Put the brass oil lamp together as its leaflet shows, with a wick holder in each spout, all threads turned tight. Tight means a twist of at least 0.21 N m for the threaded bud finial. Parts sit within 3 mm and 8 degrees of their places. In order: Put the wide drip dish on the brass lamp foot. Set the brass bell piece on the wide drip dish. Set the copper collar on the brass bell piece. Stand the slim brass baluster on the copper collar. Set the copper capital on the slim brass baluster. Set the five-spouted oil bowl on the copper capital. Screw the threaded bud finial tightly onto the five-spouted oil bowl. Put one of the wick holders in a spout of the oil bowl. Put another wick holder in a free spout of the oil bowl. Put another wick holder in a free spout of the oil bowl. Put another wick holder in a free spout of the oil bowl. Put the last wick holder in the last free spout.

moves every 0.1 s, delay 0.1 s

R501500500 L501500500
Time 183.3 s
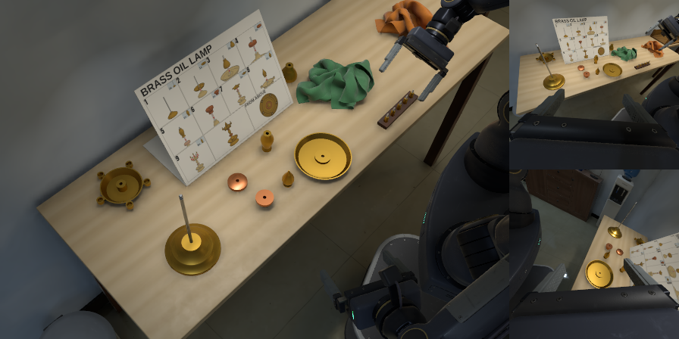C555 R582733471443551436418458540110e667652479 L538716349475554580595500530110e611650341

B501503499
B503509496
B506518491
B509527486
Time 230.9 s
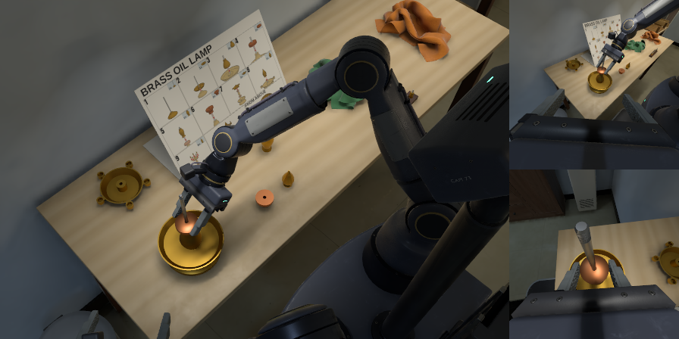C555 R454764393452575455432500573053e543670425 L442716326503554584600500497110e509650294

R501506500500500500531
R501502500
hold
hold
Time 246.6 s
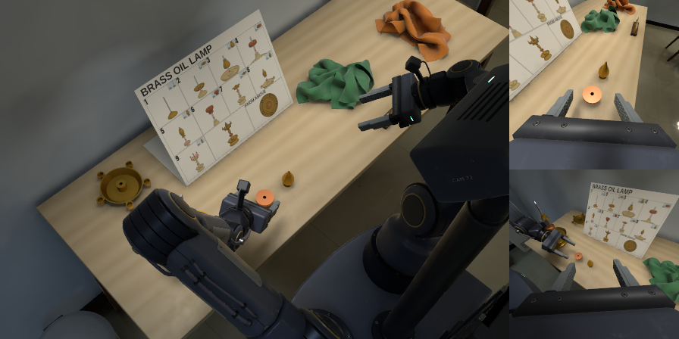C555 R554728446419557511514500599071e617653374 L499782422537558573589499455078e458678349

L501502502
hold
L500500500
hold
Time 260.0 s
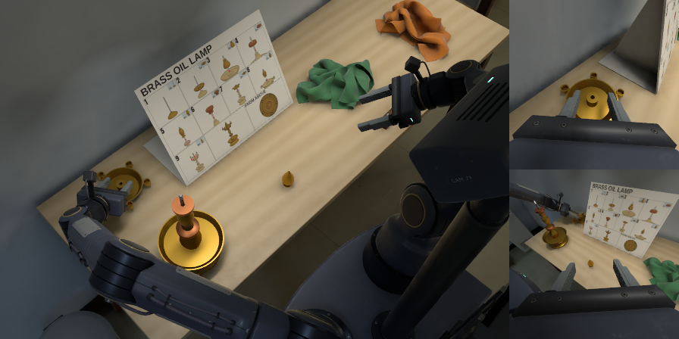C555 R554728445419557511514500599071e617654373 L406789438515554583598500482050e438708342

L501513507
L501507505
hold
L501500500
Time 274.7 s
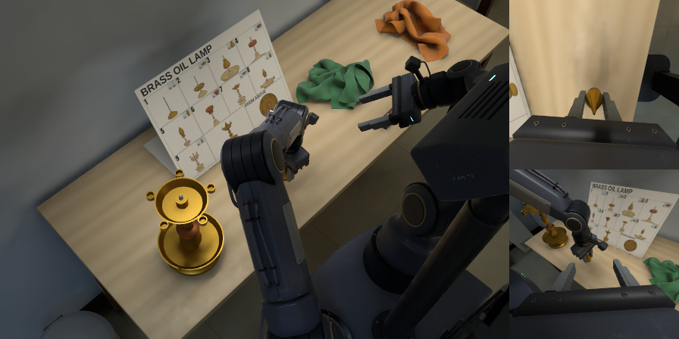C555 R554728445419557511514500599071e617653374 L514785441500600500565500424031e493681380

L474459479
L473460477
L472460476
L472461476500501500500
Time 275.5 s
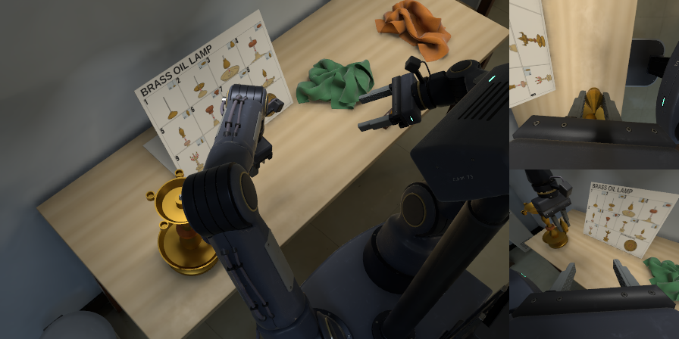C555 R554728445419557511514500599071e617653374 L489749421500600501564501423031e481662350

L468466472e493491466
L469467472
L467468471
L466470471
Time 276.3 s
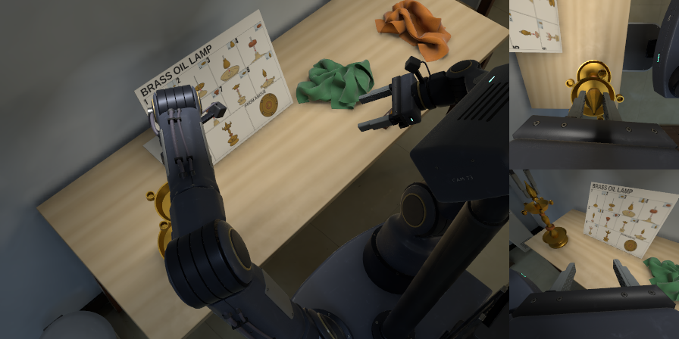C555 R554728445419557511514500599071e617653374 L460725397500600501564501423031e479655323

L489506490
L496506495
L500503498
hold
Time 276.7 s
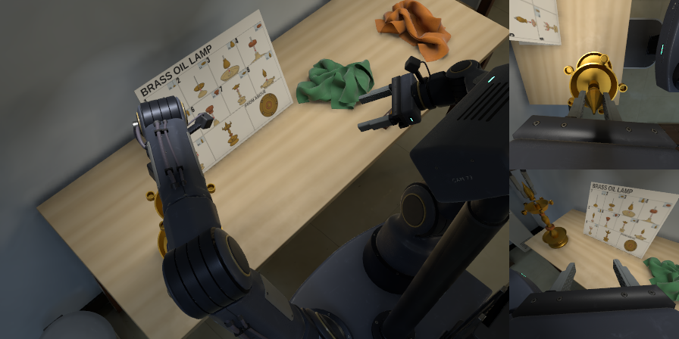C555 R554728445419557511514500599071e617653374 L455727393500600500564500423031e479655320

hold
L501499500
hold
L501499500
L501499500
hold
L501499500
hold
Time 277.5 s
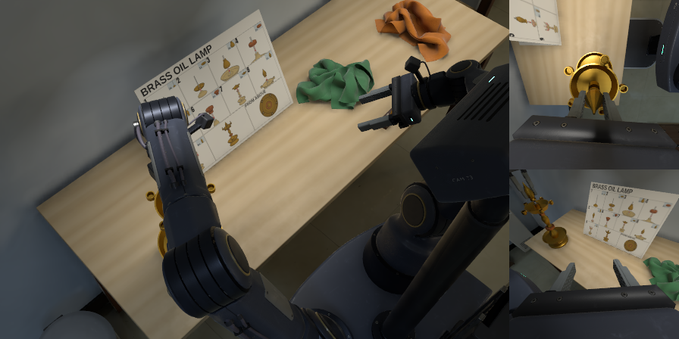C555 R554728445419557511514500599071e617653374 L456728394500600500564500423031e479655320

hold
L501499499
L501500498
L501501498
L501502499
L501504499
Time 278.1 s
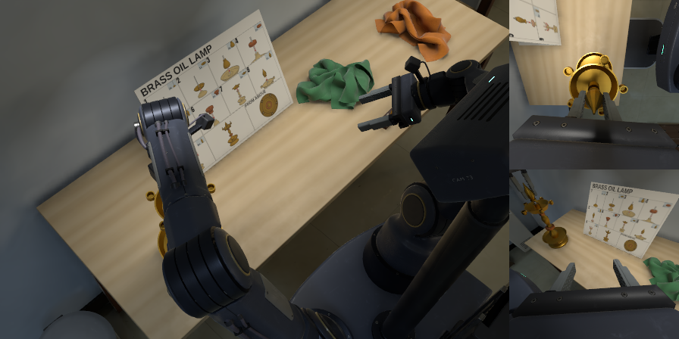C555 R554728445419557511514500599071e617653374 L456728394500600500564500423031e479655320

L500504499
L500503499
hold
hold
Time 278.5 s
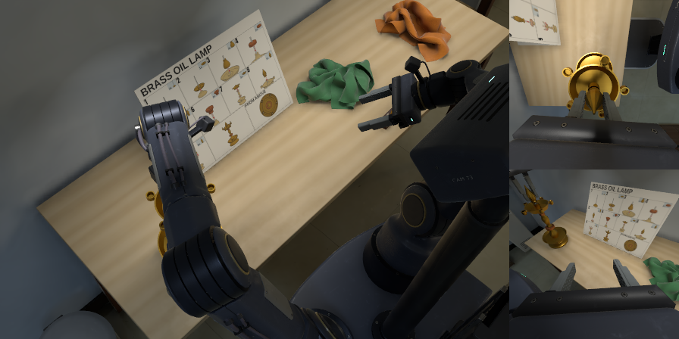C555 R554728445419557511514500599071e617653374 L456730394500600500564500423031e479655320

L501499499
hold
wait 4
L500499498500501500500
L500499498500515500500
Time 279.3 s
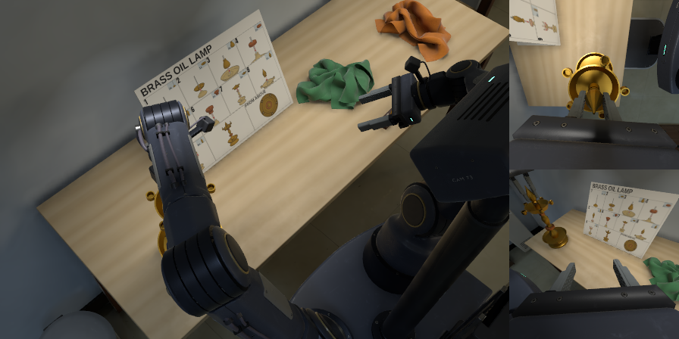C555 R554728445419557511514500599071e617653374 L456730394500600500564500423031e478655321

L500499498500534501500
L500500498500544501500
L500500498499547501500
L500500498500549501500
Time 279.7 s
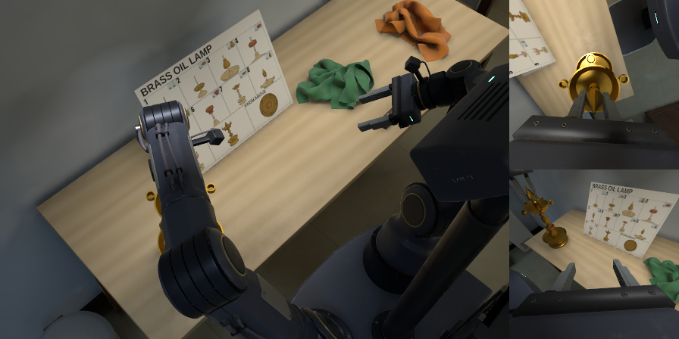C555 R554728445419557511514500599071e617653374 L456730394500600500528500404031e477655320

L500500499500547500500
L500500499499548500500
L500500499500549500500
L500500499500549500500
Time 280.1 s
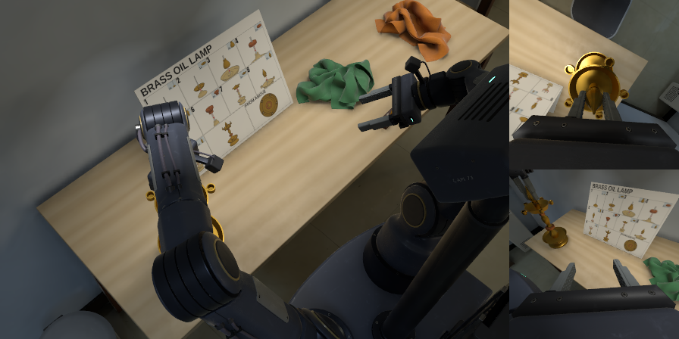C555 R554728445419557511514500599071e617653374 L456730394500600500449500414031e475656319

L500500499499548501500
L501500499500548501500
L501499499500547501500
L501499499499549501500
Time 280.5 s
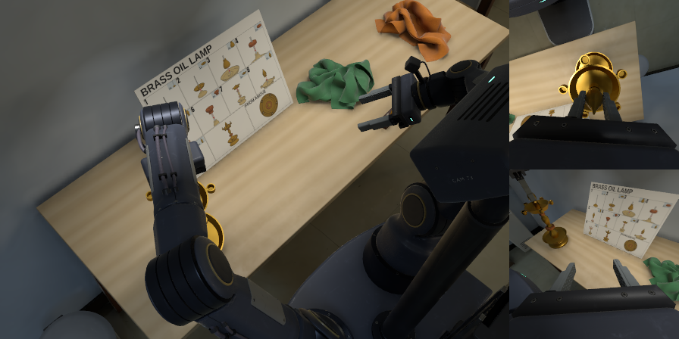C555 R554728445419557511514500599071e617653374 L456730394500600500405500469031e473658318

L501500499499548501500
L501500499500547501500
L501499499500549501500
L501500499500549501500
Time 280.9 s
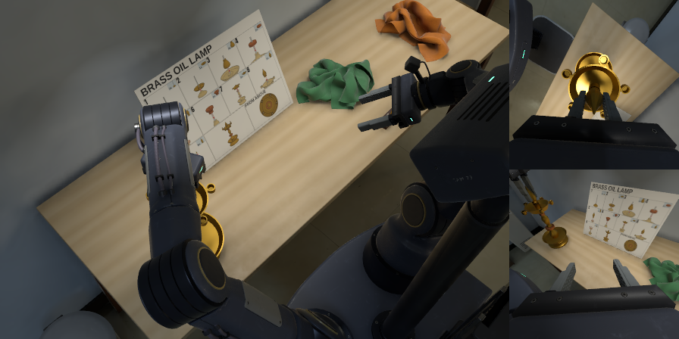C555 R554728445419557511514500599071e617653374 L456730394500600500408500538031e471659318

L501500499500549501500
L501500499500548501500
L501500499500548501500
L502500499500548500500
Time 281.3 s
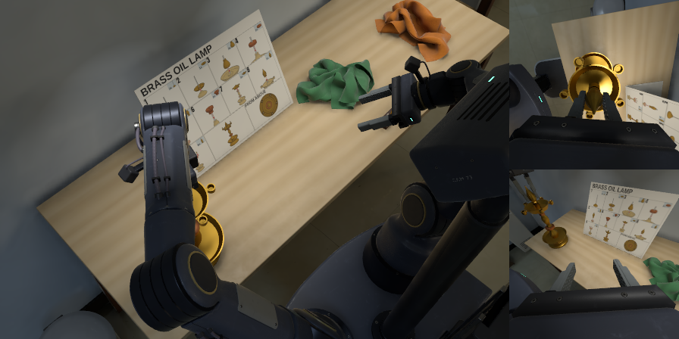C555 R554728445419557511514500599071e617653374 L456730394500600500456500590031e468661317

L502500499500548500500
L502500499500547500500
L502500499500548500500
L502501498500548500500
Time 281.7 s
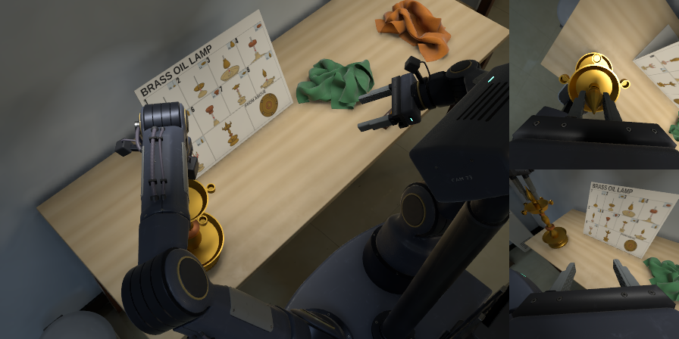C555 R554728445419557511514500599071e617653374 L456731394500600500526500597031e465663317

L502501498500549500500
L502500498500549500500
L502500498500544500500
L501500498500527500500
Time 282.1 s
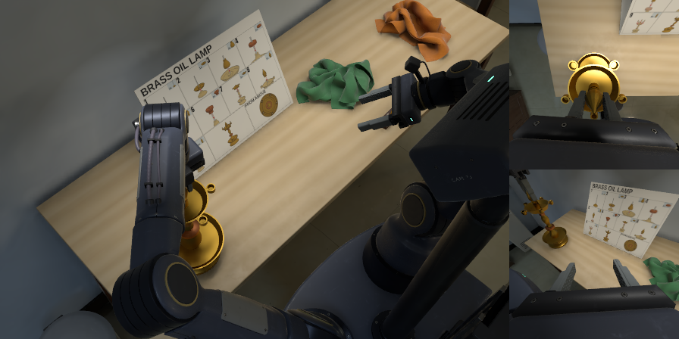C555 R554728445419557511514500599071e617653374 L456731394500600500583500556031e462665316

hold
hold
L500499499500500500500
hold
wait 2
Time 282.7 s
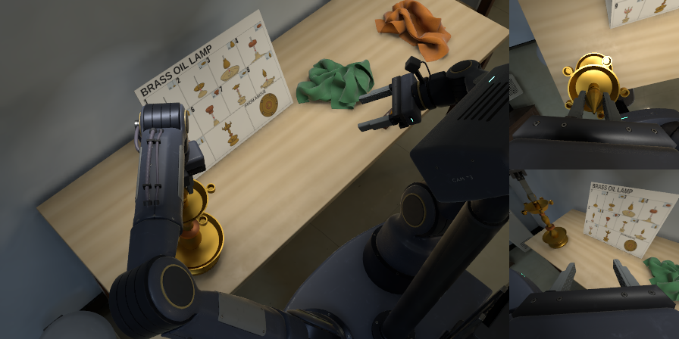C555 R554728445419557511514500599071e617653374 L456731394500600500591500542031e461666316

hold
L501499499500500500500
hold
hold
hold
L500499499500500500513
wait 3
L501500499
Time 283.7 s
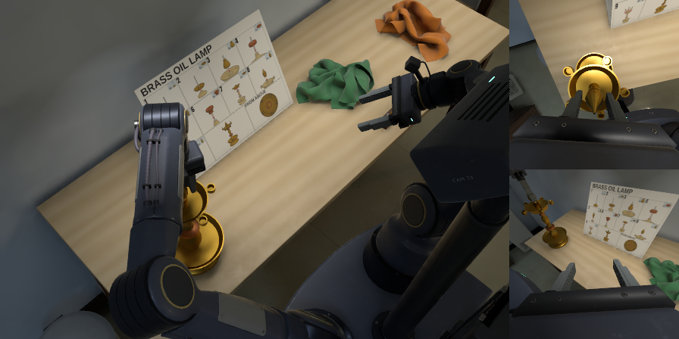C555 R554728445419557511514500599071e617653374 L455730394500600500591500542044e461666316

hold
L501500499500498500500
L502501499500493500500
L502501498500483500500
L502500498500467500500
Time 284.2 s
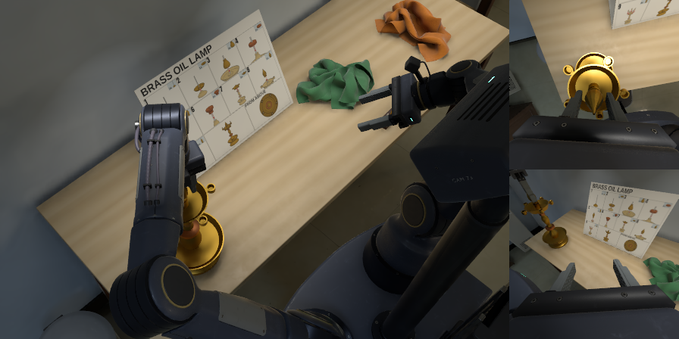C555 R554728445419557511514500599071e617653374 L456731394500600500589500546044e461666316

L501500499500455500500
L501500500500449500500
L501499500500448500500
L500499499500448501500
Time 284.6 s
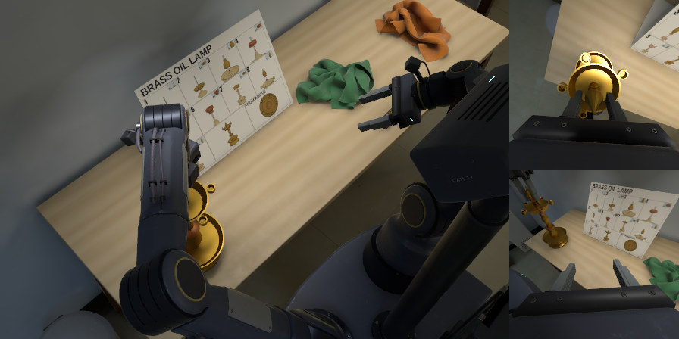C555 R554728445419557511514500599071e617653374 L456731394500600500538500593044e465663317

L500499499500448501500
L501499499501448500500
L501499499501449500500
L500499499500449500500
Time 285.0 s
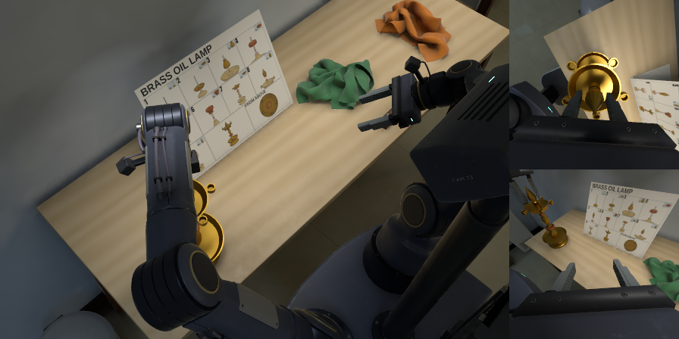C555 R554728445419557511514500599071e617653374 L456731394500600500471500596044e469660317

L500499499500449500500
L501500499500448500500
L501500499500447500500e504498501
L500499499500448500500
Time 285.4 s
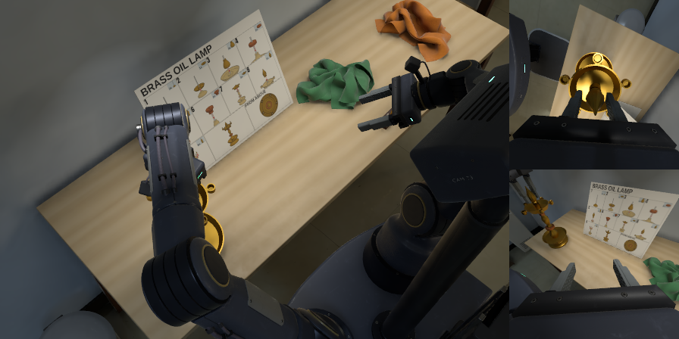C555 R554728445419557511514500599071e617653374 L456731394500600500408500540044e472658318

L500499499501447500500
L501499500501448500500
L501499499500448500500
L500499499500448500500
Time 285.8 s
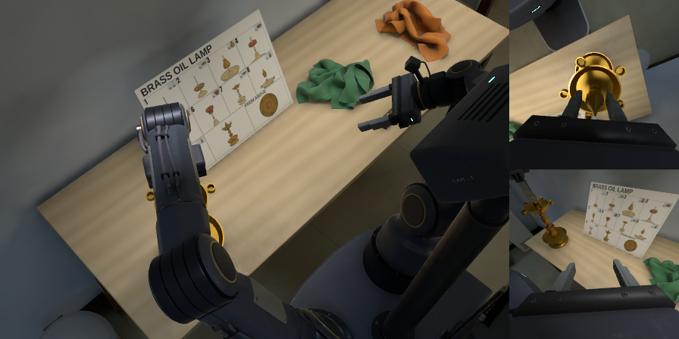C555 R554728445419557511514500599071e617653374 L456731394500600500404500473044e474657319

L501500499500448500500
L501500499500448500500
L501499499501448500500
L500499500501448500500
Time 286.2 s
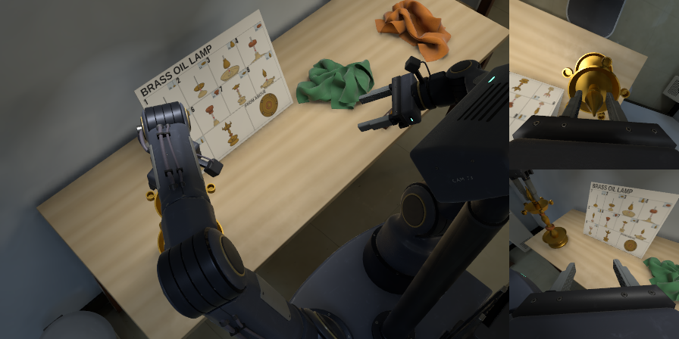C555 R554728445419557511514500599071e617653374 L456731394500600499450499413044e477656320

L500500499500449500500
L500500499500448500500
L501499499500449500500
L501499499501448500500
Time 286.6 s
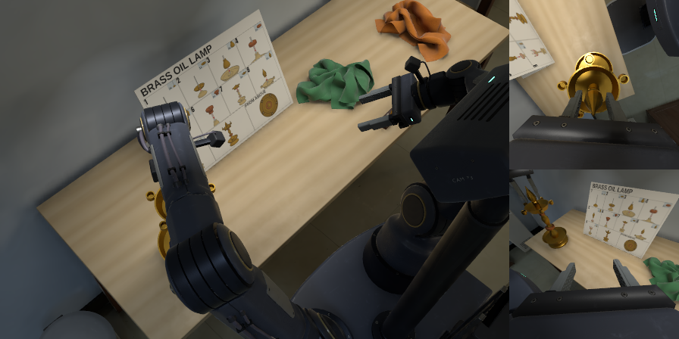C555 R554728445419557511514500599071e617653374 L456731394500600500525500403044e480655321

L501499499501454500460
L500499499500473500460
L500499500500491500460
hold
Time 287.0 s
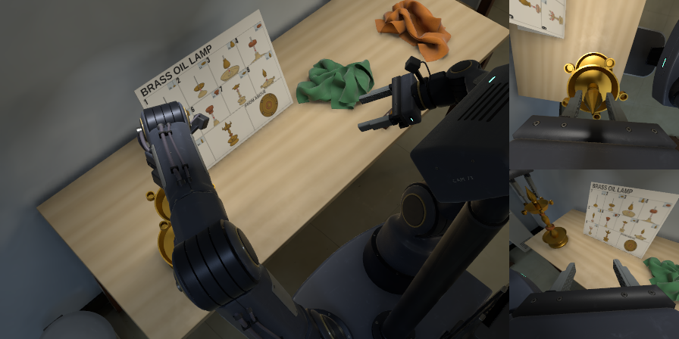C555 R554728445419557511514500599071e617653374 L456731394500600500577500437044e482654322

hold
L501500499500501500467
hold
hold
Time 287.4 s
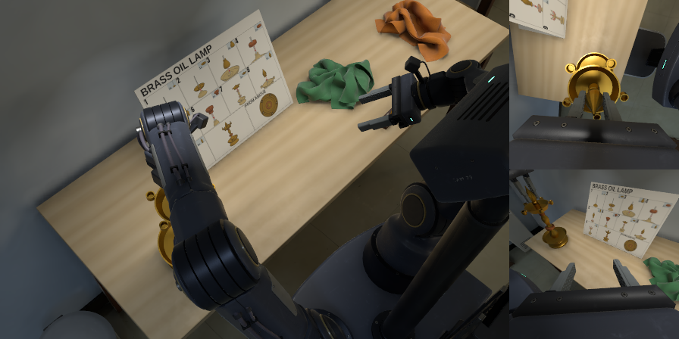C555 R554728445419557511514500599071e617653374 L456731394500600500577500437031e482654322

hold
L501500498500522500500e495502497
L501500498500544500500
L501500498499553500500
L501500498499553500500
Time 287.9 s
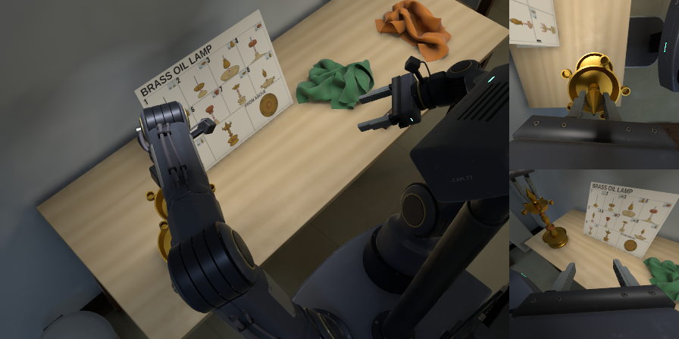C555 R554728445419557511514500599071e617653374 L456731394500600500562500421031e480654321

L501500498500553500500
L501500498500553500500
L501500499499554501500
L501499499500553501500
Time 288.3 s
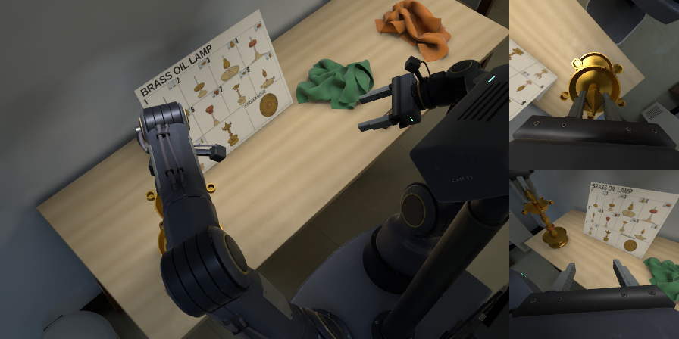C555 R554728445419557511514500599071e617653374 L456731394500600500477500403031e478655320

L501499499500552500500
L501499499499552500500
L501499499500553501500
L501499499500553501500e491504497
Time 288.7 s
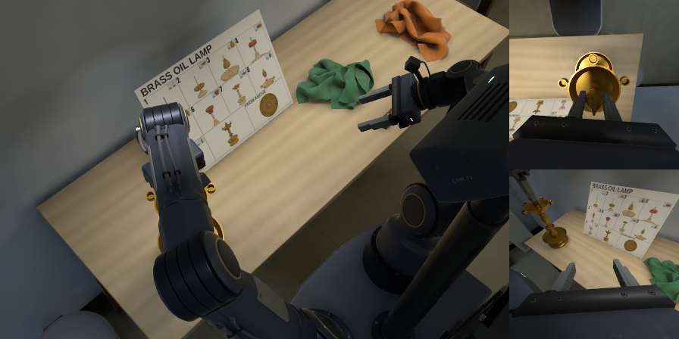C555 R554728445419557511514500599071e617653374 L456731394500600500415500447031e476656319

L502499499499553501500
L502499499499554501500
L502499499500554501500
L502499499500553501500
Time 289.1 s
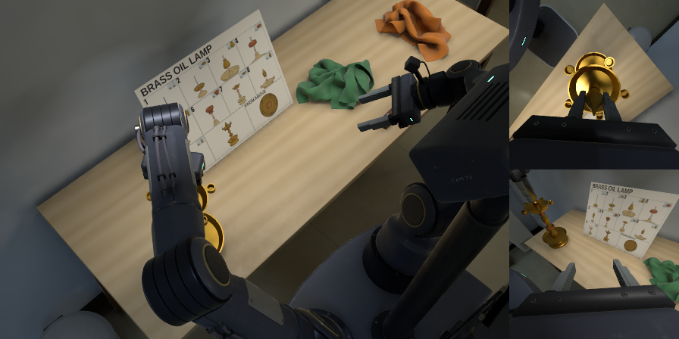C555 R554728445419557511514500599071e617653374 L456731394500600500403500524031e472658318

L502499499500552501500
L502499499500553501500
L502499499500554501500
L503499499500553500500
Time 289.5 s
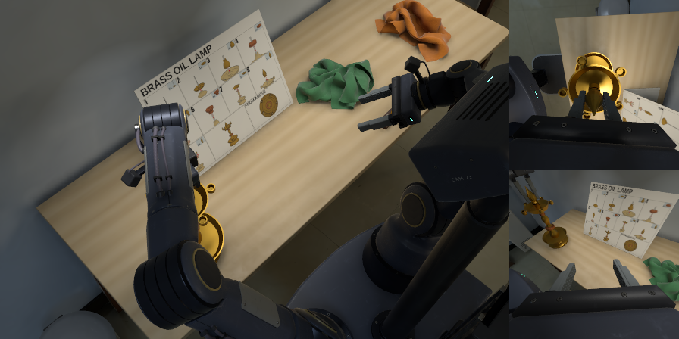C555 R554728445419557511514500599071e617653374 L456731394500600500440500580031e469660318

L503499499500553500500
L503499499500553500500e489508497
L503499499500552500500
L503499498500553500500
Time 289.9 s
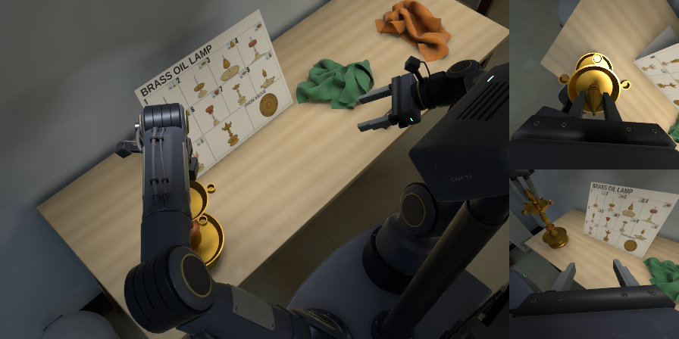C555 R554728445419557511514500599071e617653374 L455731394500600500525500597031e466662317

L503499498500554500500
L503499498500549500513
L502499498500532500500
L502499498500511500500
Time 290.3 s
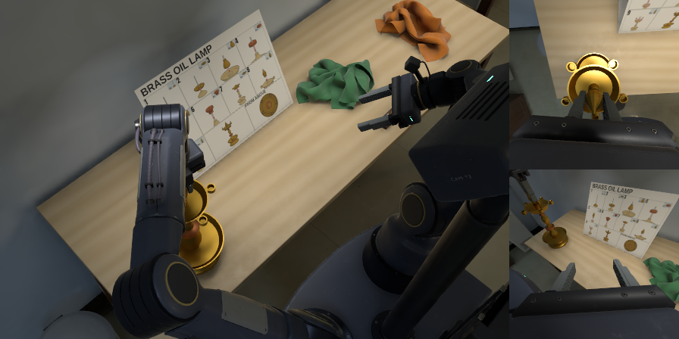C555 R554728445419557511514500599071e617653373 L456731394500600500586500552031e462665316

hold
L501499499500500500500
hold
hold
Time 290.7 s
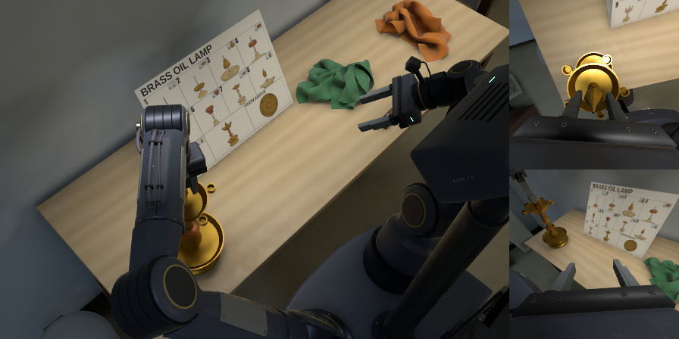C555 R554728445419557511514500599071e617653374 L456731394500600500590500543044e461666316

L501499499
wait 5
L500499498
hold
hold
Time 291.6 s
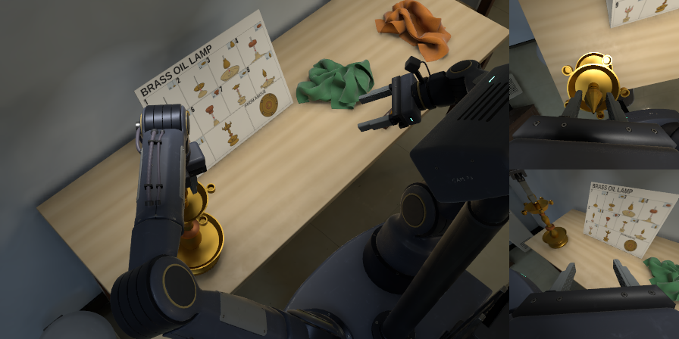C555 R554728445419557511514500599071e617653374 L456731394500600500590500543044e461666316

hold
L501500500500494500500
L501500499500486500500
L501500499500471500500
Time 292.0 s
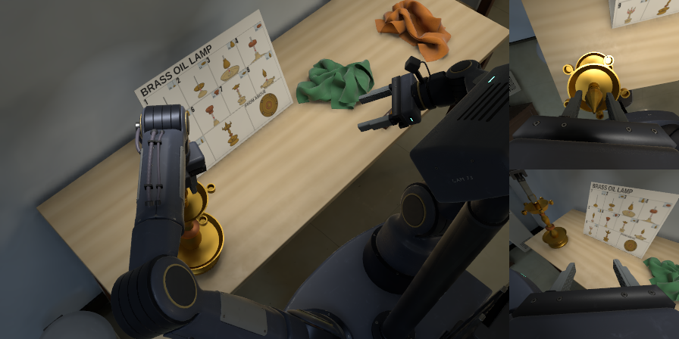C555 R554728445419557511514500599071e617653374 L456731393500600500589500546044e461666316

L500500499500457500500
L501499500500449500500
L501499499500448500500
L500499499500448500500
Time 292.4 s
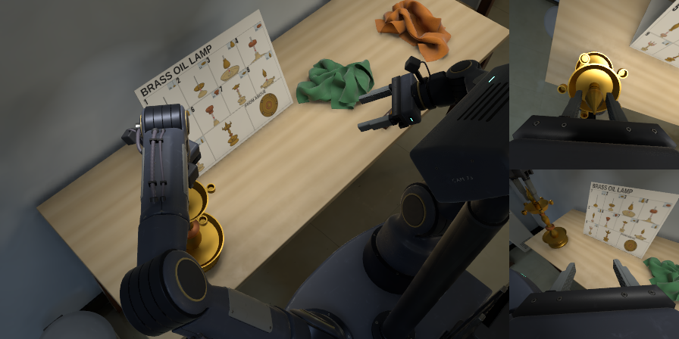C555 R554728445419557511514500599071e617653374 L456731394500600500542500591044e465663316

L500499499500447501500
L501499499500449501500e506496501
L501500499500448500500
L500500499501448500500
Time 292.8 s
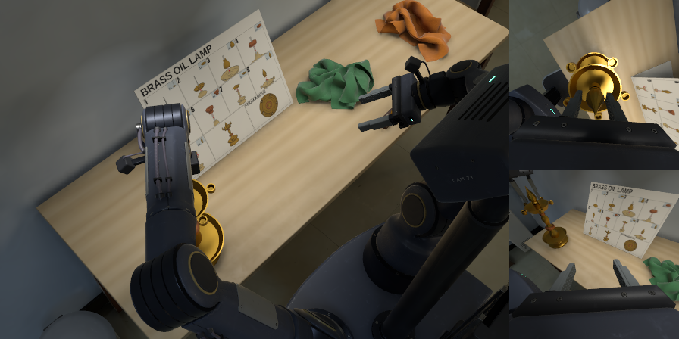C555 R554728445419557511514500599071e617653374 L456731393499600500466500594044e468661317

L500499500501448500500
L501499499500448500500
L501499499500447500500
L501499499500447500500
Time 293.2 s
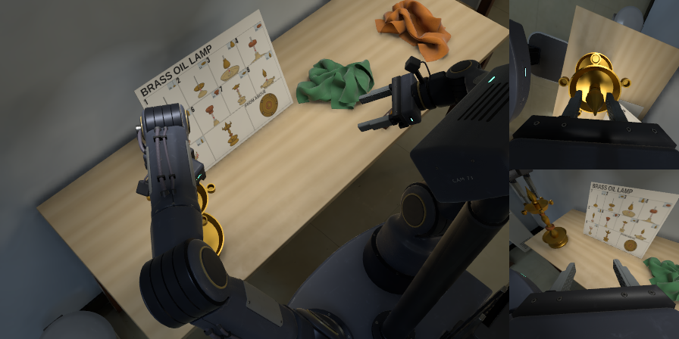C555 R554728445419557511514500599071e617653374 L456731393500600500410500544044e471659318

L500499499500448500500
L500499499501449500500
L501499499501449500500
L501500499500448500500
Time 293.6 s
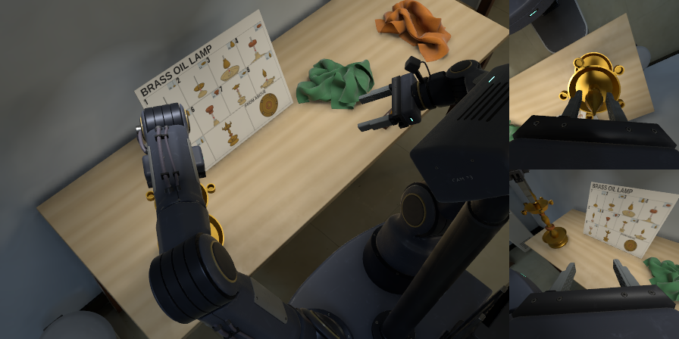C555 R554728445419557511514500599071e617653374 L456731393499600500406499467044e475657319

L501500500500449500500
L500500500500448500500
L500499499500448500500
L501499499501448500500
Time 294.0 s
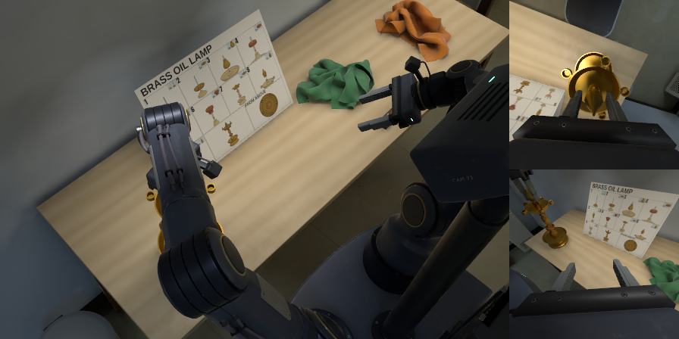C555 R554728445419557511514500599071e617653374 L456731394499600500456499410044e477656320

L501499499501449500500e503499500
L501499499500448500500
L500500499500448500500
L500500499501449500500
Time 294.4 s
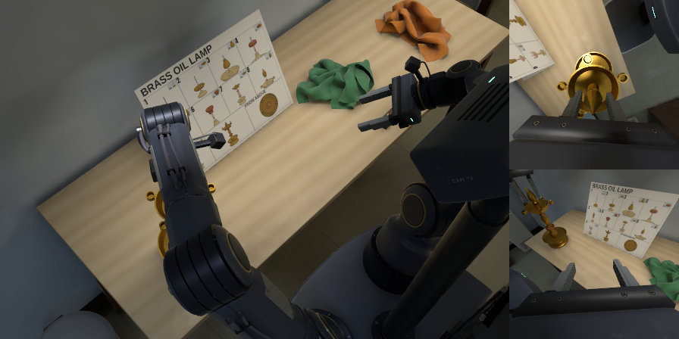C555 R554728445419557511514500599071e617653374 L456731394500600500530500405044e479655321

L500499499501451500460
L501499499500469500460
L501499499500488500460
L500500499500498500464
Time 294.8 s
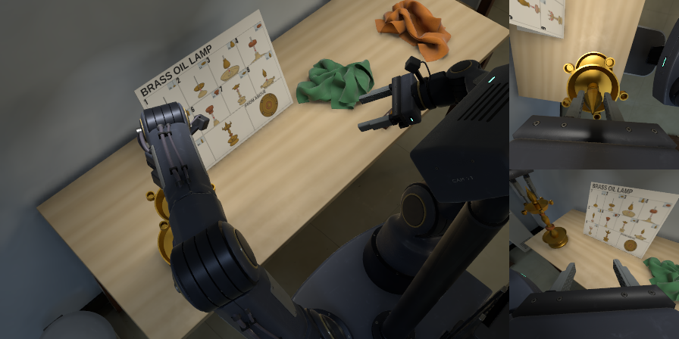C555 R554728445419557511514500599071e617653374 L456731393500600500576500435036e481654322

hold
hold
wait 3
L502499498500522500500
L502499498500544500500
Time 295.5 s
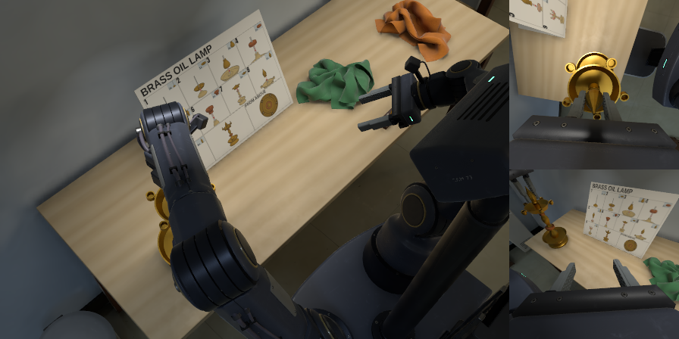C555 R554728445419557511514500599071e617653374 L456731394499600500576500434031e481654322

L502499498500554500500
L502499498499554500500
L502499498499554500500
L502499498499555500500
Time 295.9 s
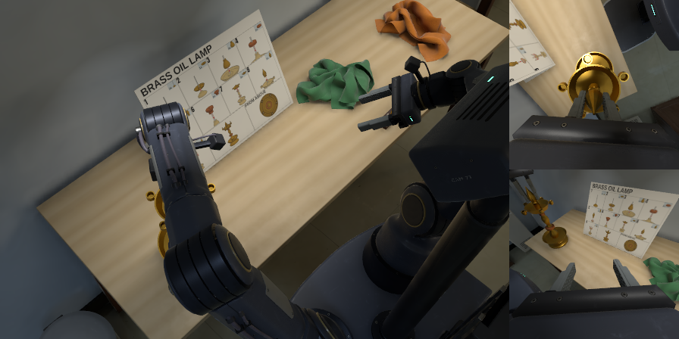C555 R554728445419557511514500599071e617653373 L456731394500600500509500400031e479655321

L502499498499555500500
L502499498499554500500
L502499498499555500500e491504497
L502499498499555501500
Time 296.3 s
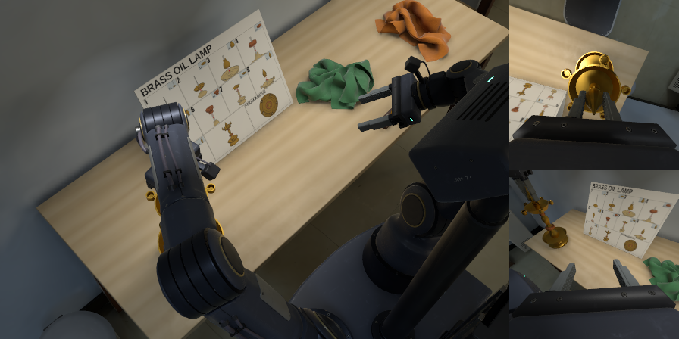C555 R554728445419557511514500599071e617653373 L456731394500600501443500418031e477656320

L502499497499554501500
L502499497499554501500
L502499497499555501500
L501499498499554501500
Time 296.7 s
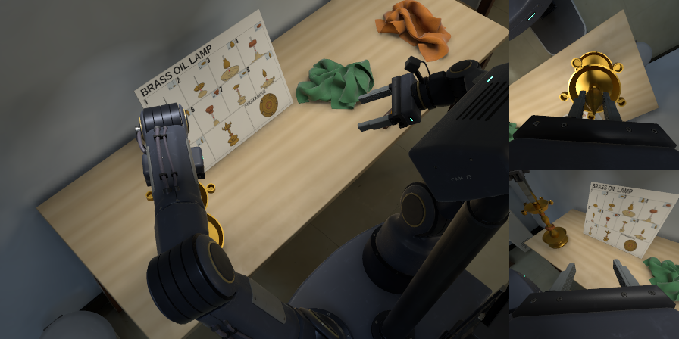C555 R554728445419557511514500599071e617653373 L456731394500600501400500493031e474657319

L501499498499554501500
L501499498499555501500
L501499498500554501500
L501499498500555501500
